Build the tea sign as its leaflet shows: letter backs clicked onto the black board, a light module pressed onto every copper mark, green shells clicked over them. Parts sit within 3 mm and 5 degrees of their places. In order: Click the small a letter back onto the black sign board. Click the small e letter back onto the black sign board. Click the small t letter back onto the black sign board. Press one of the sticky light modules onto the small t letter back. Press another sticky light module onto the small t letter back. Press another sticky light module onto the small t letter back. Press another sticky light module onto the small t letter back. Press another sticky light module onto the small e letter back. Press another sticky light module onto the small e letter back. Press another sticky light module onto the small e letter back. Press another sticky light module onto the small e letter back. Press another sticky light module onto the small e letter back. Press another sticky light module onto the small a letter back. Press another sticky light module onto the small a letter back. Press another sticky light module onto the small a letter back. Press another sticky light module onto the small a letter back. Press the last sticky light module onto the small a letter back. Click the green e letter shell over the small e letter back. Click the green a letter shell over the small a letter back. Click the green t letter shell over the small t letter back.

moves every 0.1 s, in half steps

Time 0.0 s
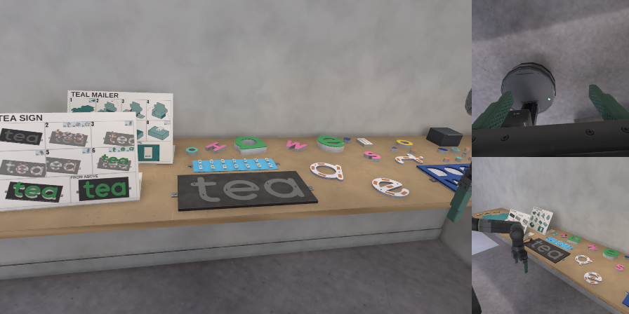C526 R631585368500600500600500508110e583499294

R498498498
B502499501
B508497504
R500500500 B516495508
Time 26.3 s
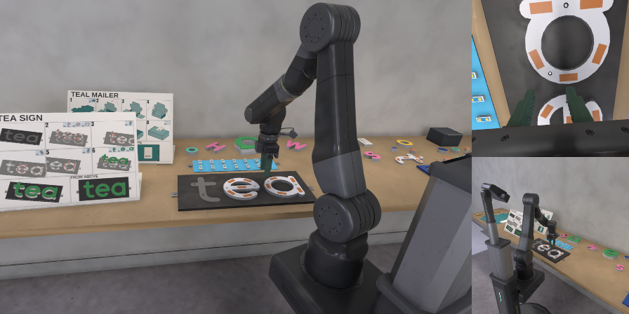C526 R541631490500600500519500402044e556504429

R608500563
R608500563
R608500561
R608500561500498500500
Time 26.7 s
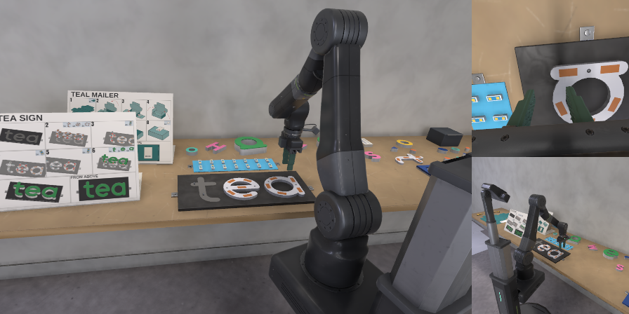C526 R564631504500600500519500402044e564506438

R608500561
R610502563
R608502563
R608500563
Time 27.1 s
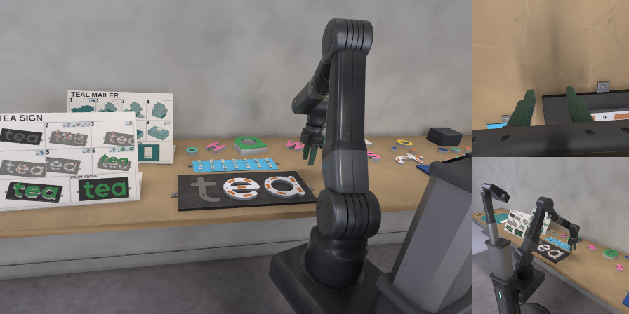C526 R585631516499600499520500402044e573510448

R606498560
R606498560
R606500560
R606500560502498498500
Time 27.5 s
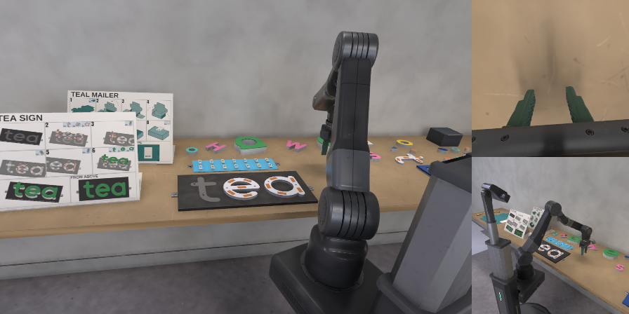C526 R611631531499600499520500402044e584518459

R597498555
R585498546
R562498535
R542498525
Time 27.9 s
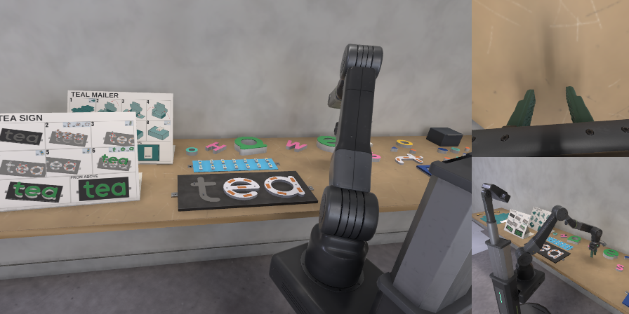C526 R628631541500600500521500402044e594526467

R520498510
R506498501
hold
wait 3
R497498495
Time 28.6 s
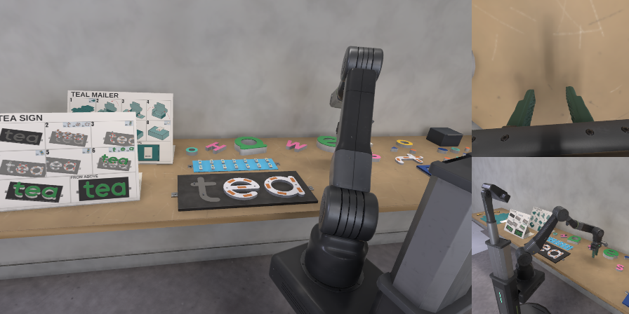C526 R629631542500600500521500402044e595527468

R497496495
hold
hold
hold
B499498500
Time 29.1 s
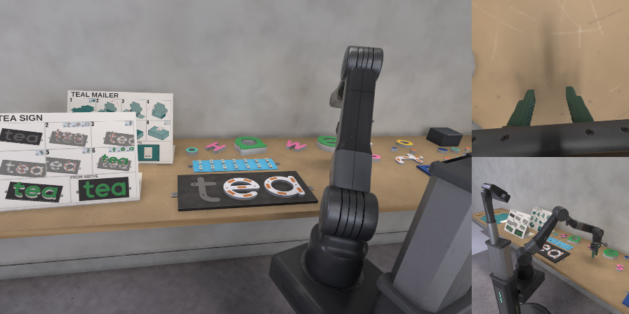C526 R629631542500600500521500402044e595527468

B498491500
B497481500
R502500498 B496470499
B495461499
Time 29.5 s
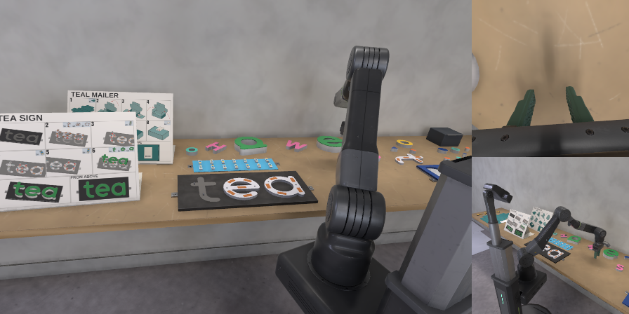C526 R636631544500600500521500402044e602527470

B493453499
B492446499
B491440499
B490436499
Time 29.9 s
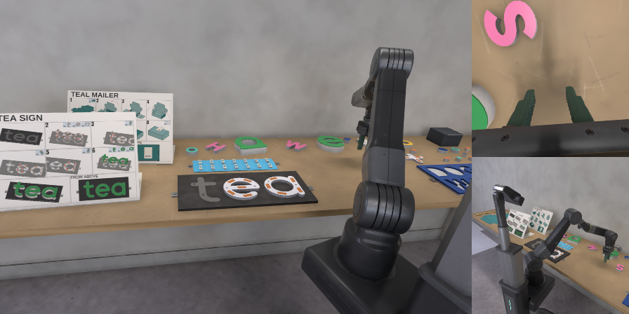C526 R659631551500600500520500402044e624527478

B490433499
B490433498
B490433498
B490435499
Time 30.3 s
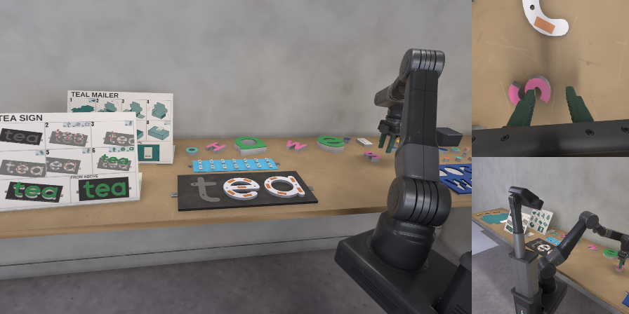C526 R688631560500600500520500402044e653527487

B491439499
B492444499
B493450499
B494458499
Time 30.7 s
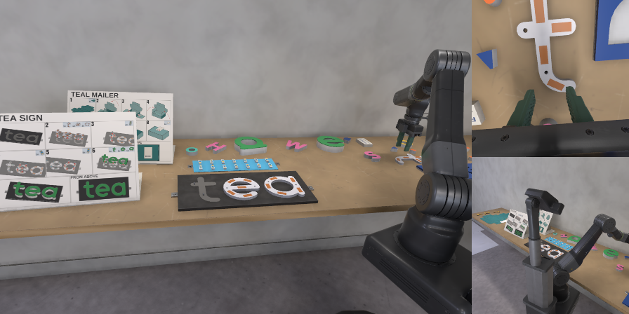C526 R712631568500600500520500402044e676527494

B495467499
B496477500
B498487500
hold
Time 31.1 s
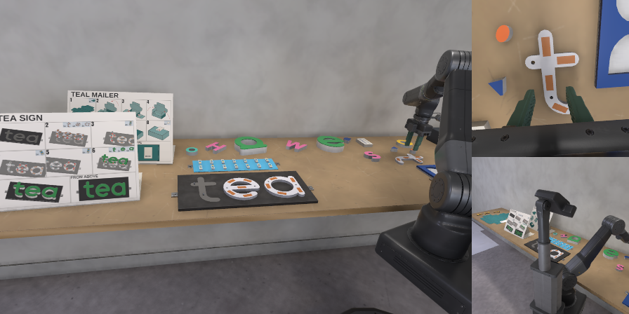C526 R723631571500600500519500402044e687527497

hold
hold
hold
hold
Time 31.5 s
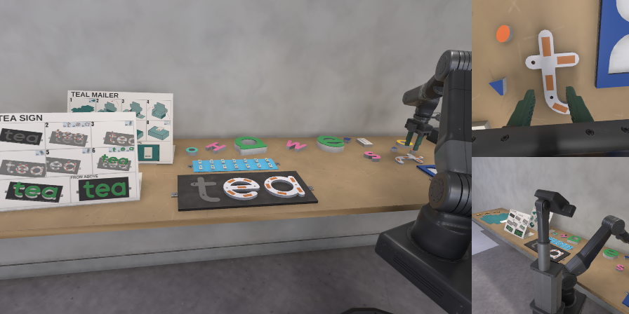C526 R722631571500600500519500402044e687527498

hold
hold
R502514498
R504532501
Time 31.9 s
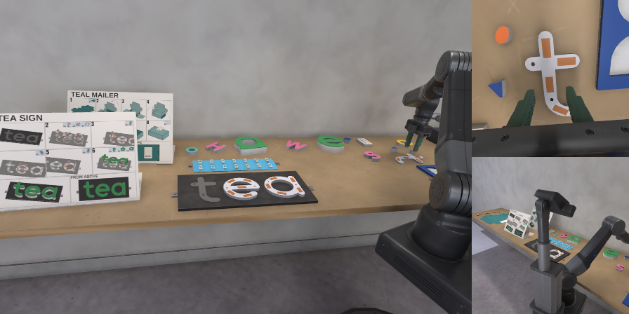C526 R723633571500600500519500402044e687527498

R506548501
R506552501500502500500
R504548499
R502534498500500500460
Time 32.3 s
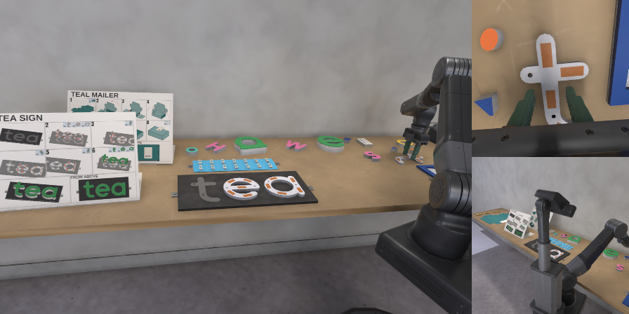C526 R724644572500600500519500402044e689533503

R500520498502500500460
R498508498502500500460
hold
hold
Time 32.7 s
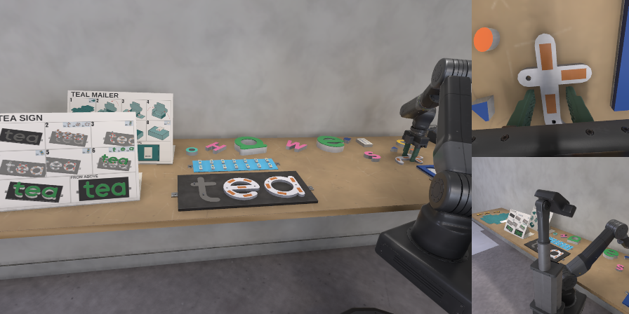C526 R724646572500600500519500402043e690534504

hold
R500496498500500500468
hold
hold
R498498498
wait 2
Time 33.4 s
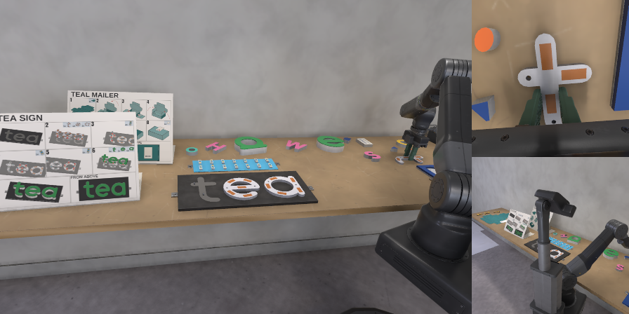C526 R724646572500600500519500402023e690534504

R498486498
R498470498
R495440495500498498500
R484420489500496500500
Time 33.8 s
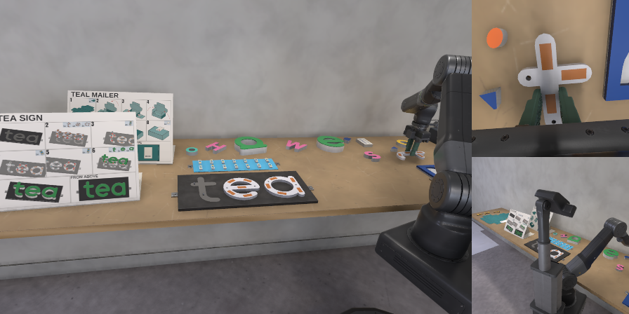C526 R724639572500600500519500402023e689531501

R452422475500486500500
R418442462500476500500
R395468452500470500500
R388488446498466500500
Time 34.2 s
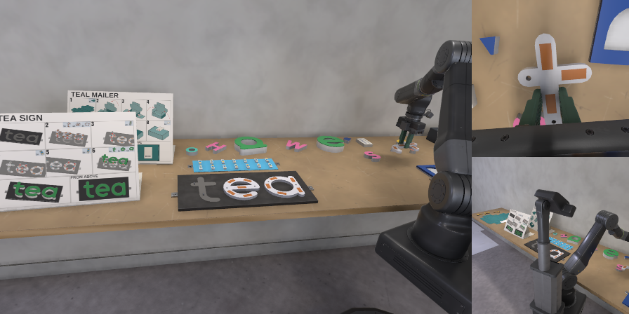C526 R705627563500600501537500407023e680519491

R386498446500466500500
R386498446500466500500
R386496446500466502500
R386496446500466502500
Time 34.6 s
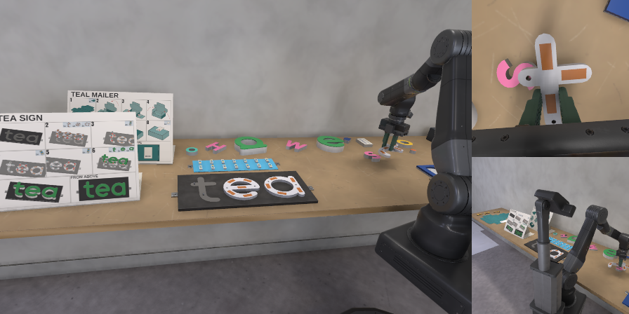C526 R684627553501600501557500418023e668512481

R386498446500466500500
R384498445500466500500
R386496446498464502500
R386496446498464502500
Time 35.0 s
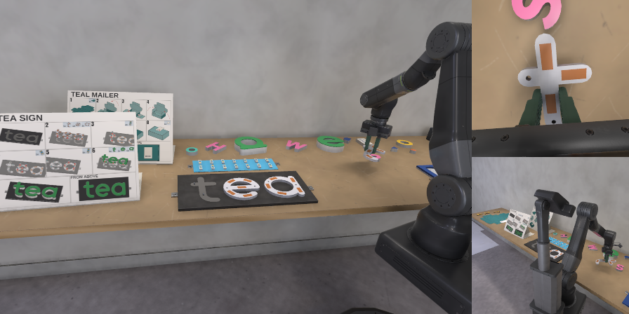C526 R656626540501600500579500439023e658507472

R386498446500466502500
R386498446500466500500
R386496446500466500500
R386498448500466502500
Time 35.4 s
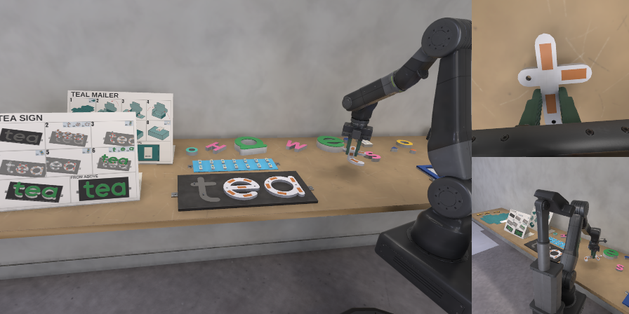C526 R631626529501600500592499461023e649505464

R386498448500466502500
R386498448500466502500
R386496448500466502500
R386496448500466502500
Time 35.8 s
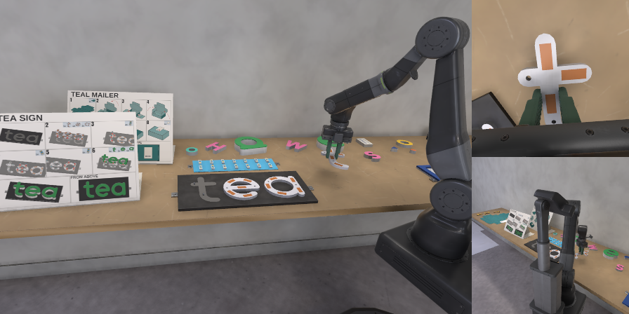C526 R609626519501600501598500482023e640505458

R386498448500466502500
R388498448500466500500
R397498454500470500500
R410498460498474502500
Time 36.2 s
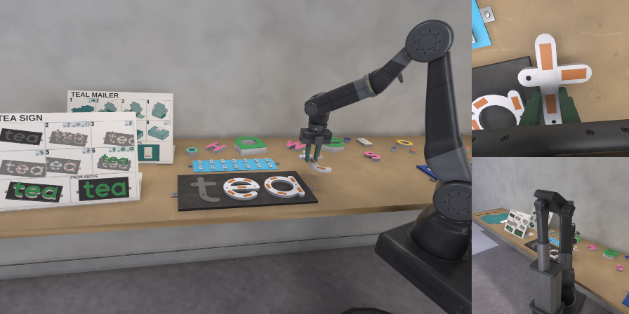C526 R583626507501600501600499509023e630507453

R433498469498480502500
R455498479500486502500
R478498490500492502500
hold
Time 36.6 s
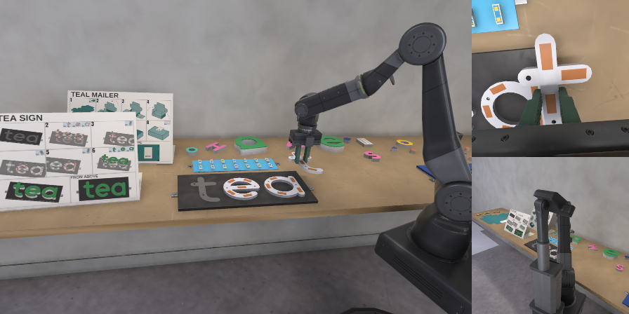C526 R574626503500600500598500519023e625509452

R502498500500500500500
hold
B500501500
B501506500
B502515500
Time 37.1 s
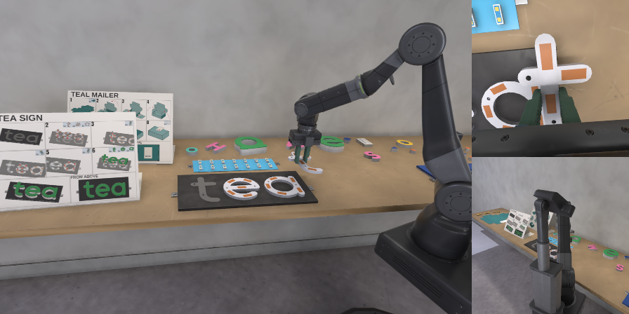C526 R574626503500600500598500519023e624509452

B504526500
B505536500
R498500498 B506545500
B507553500
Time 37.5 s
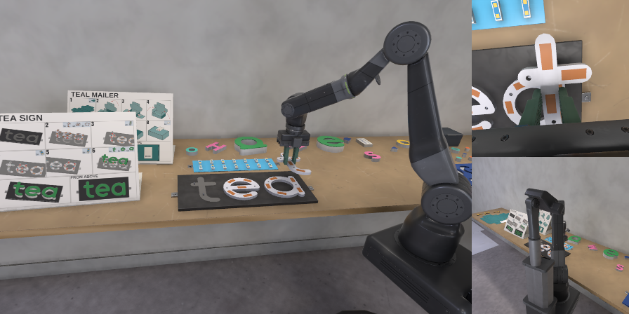C526 R560626499500600500598500519023e610509447

B508559500
B509563500
B510565499
B510566499
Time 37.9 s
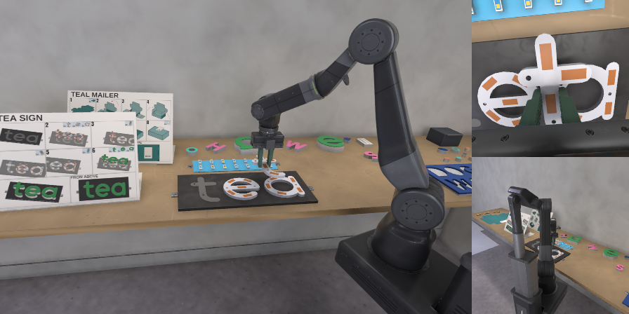C526 R534626490500600500598500518023e584509439

B509566500
B508564500
B508559500
B508553500
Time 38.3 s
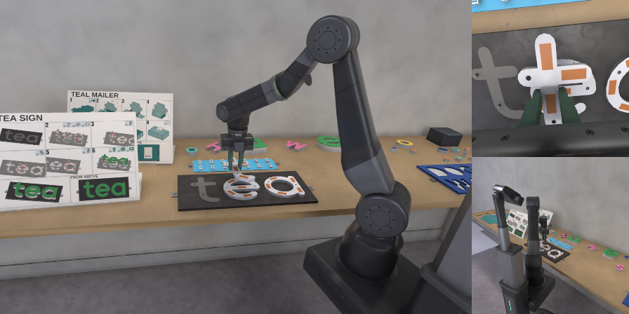C526 R507626481500600500598500518023e558509430

B507545500
B505536500
B503527500
B502516500
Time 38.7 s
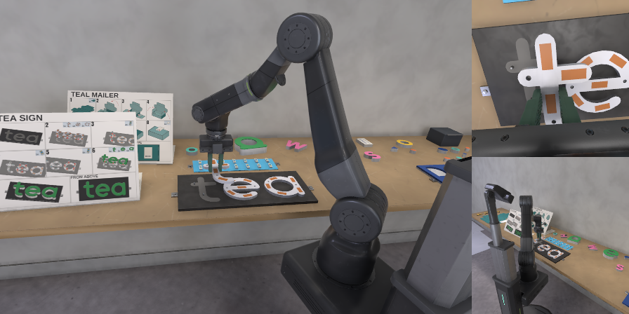C526 R491626476500600500598500518023e542509425

B501506500
hold
hold
hold
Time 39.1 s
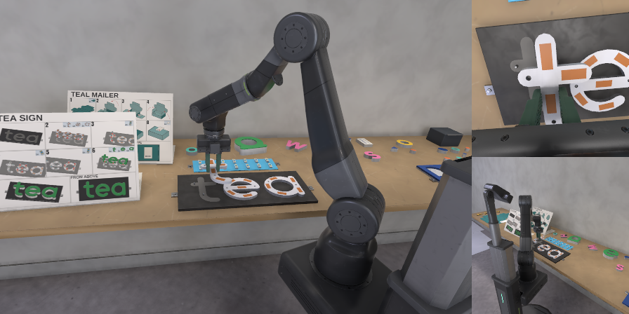C526 R490626476500600500598500518023e541509425

hold
hold
hold
R493510497
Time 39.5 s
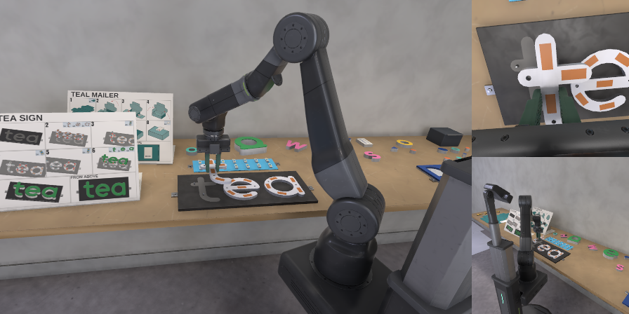C526 R490626476500600500598500518023e540509425

R483522495
R472534495
R469540494
R472538495
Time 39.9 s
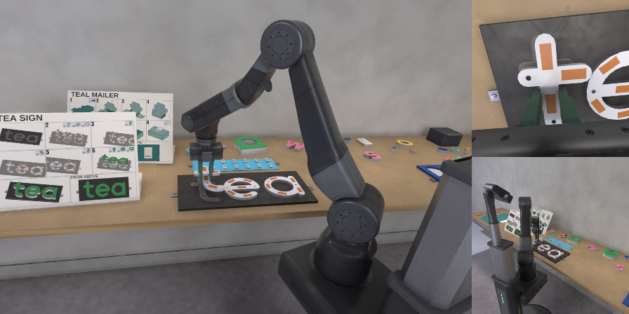C526 R484633475501600500598499518023e534513427

R479530494
R491524496
R498520498
R502518500
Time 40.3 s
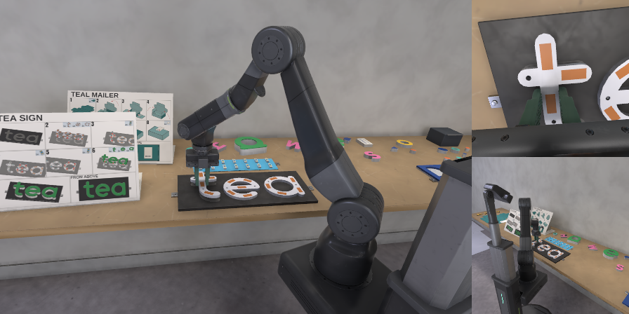C526 R481640474500600500598500518023e529516428

R502516498
R502514498
R502512498
hold
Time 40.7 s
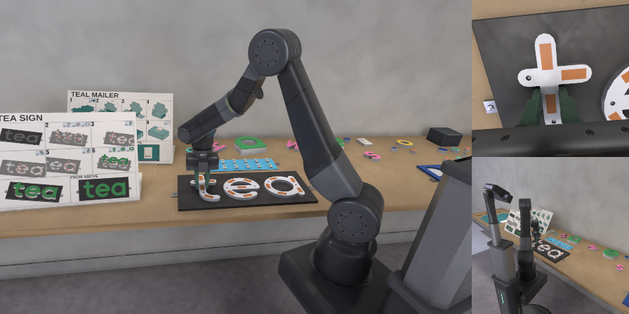C526 R481643474500600500598500519023e527518429

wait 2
R502506498
R502510498
R502516498
R502522498
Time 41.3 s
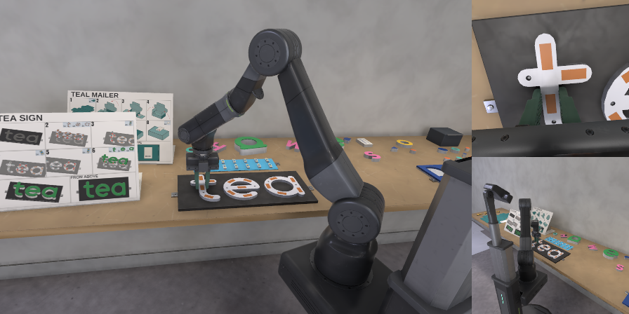C526 R481643474500600500598500519023e527518429

R502528498
R502534498
R502534498
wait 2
R502524498
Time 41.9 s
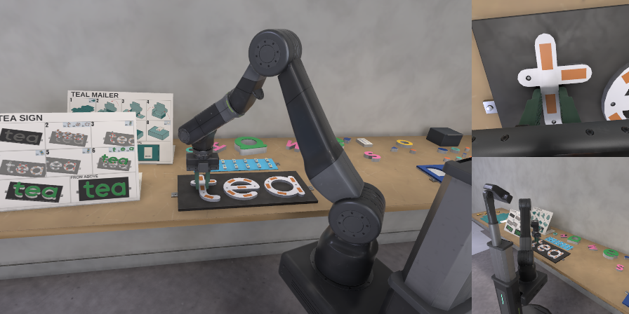C526 R481643474500600500598500519023e527519430

R502514498
R502506498
R502498498
R502496498
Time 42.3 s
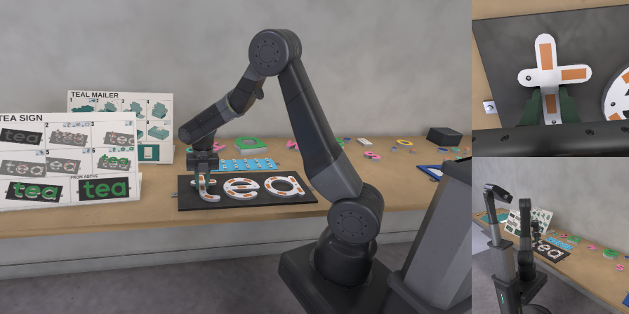C526 R481643474500600500598500519023e528518429

hold
hold
R502496498500500500521
hold
hold
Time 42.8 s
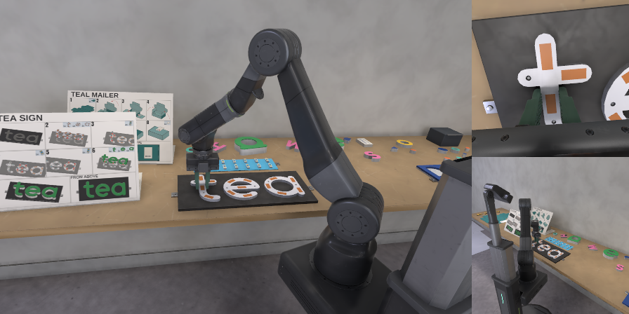C526 R481643474500600500598500519023e528518429

hold
hold
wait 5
R506498501
hold
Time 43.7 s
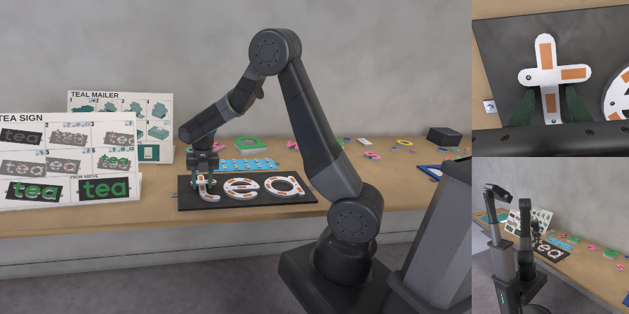C526 R481643475500600500598500519044e528518429

hold
hold
R502482498
R502462502500500500482
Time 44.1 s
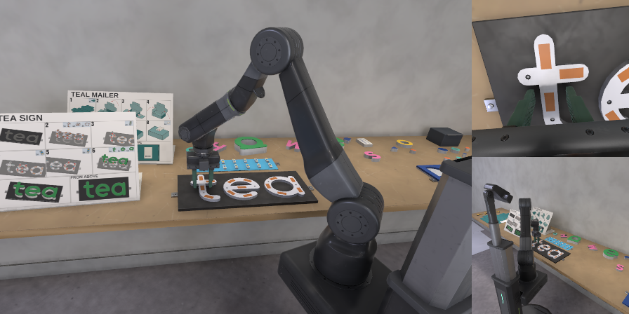C526 R481640475500600500598500519044e528517429

R500448520
R496448542
R491464571
R488482593
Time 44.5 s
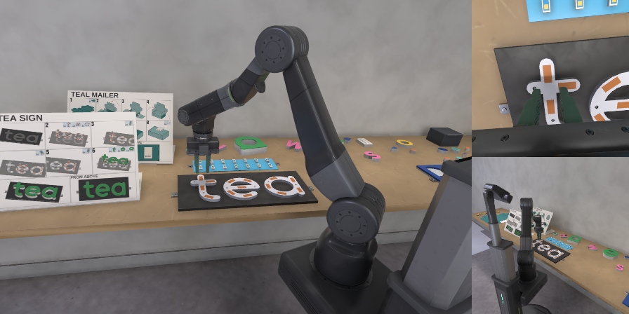C526 R480631486500600500598500519026e531516431

R487494603
R487496601
R489498592
R491498578
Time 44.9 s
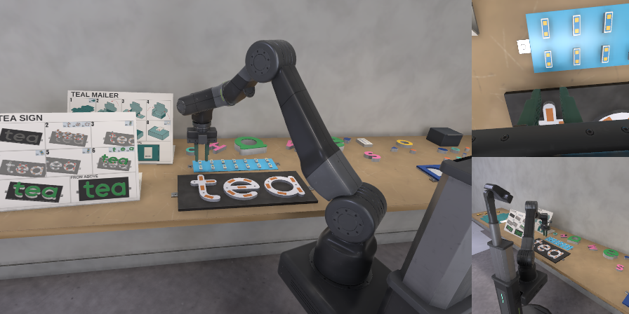C526 R477631507500600500598500518026e527525443

R493498558
R497498538
R499498518
hold
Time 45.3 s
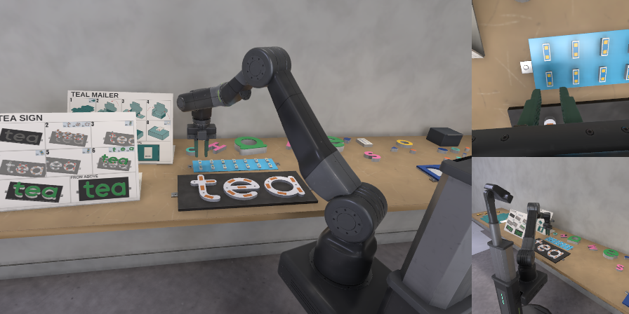C526 R476631515500600500598500519026e526530449

hold
hold
R502514500
R502530502
R501542504
